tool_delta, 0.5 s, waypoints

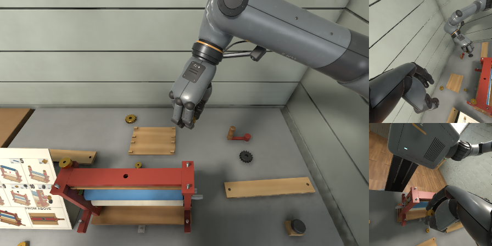R 19 323 280, -1 100 1, -63 0 -78, 14, tips 17 32 123, 25 62 124, 6 65 125, -14 43 56. L -351 91 244, 1 100 1, -57 1 -82, 37, tips 16 -20 123, 26 -73 125, 6 -74 124, -13 -40 67. Base. Head 0 50. Camera 677, 0 77 64, 100 0 0

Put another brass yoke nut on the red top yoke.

R536554504500500458486t501519493i500495499m500486494r500500500 L500500500500500500501t500500500i500500500m500500500r500500500 B500500500
